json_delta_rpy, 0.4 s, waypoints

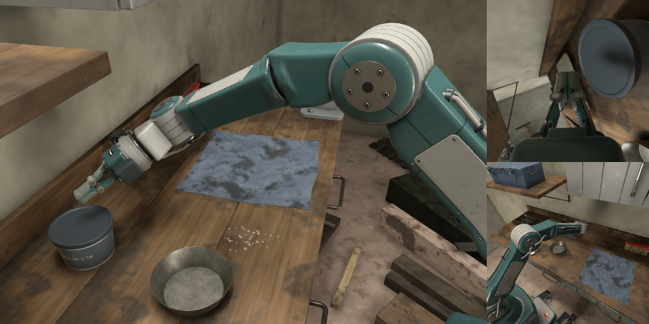R 731 47 127, 55 69 -48, -29 -38 -88, 0. Camera 263 421 523, 35 -77 -53, -92 -40 -2

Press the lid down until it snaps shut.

{"arm": {"position": {"x": -40.8, "y": -52.2, "z": 47.4}, "rotation": {"roll": 0.3, "pitch": 0.4, "yaw": -0.1}, "grip": 0.57}}
